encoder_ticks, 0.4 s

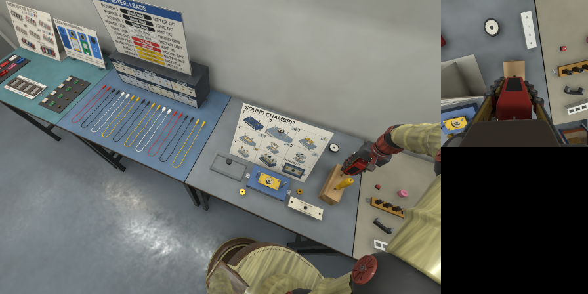R joints 3 28 32 79 0 41 -6, 659 -35 157, 0 0 -100, 4 -100 0, 41. Torso joints 314. Base. Camera 32 231 987, 37 29 -88, 61 -79 0
2085,2361,2415,2943,2048,2517,1984,41,314,0,0,2048

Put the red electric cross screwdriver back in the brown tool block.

2085,2374,2420,2938,2048,2504,1984,32,314,0,0,2048
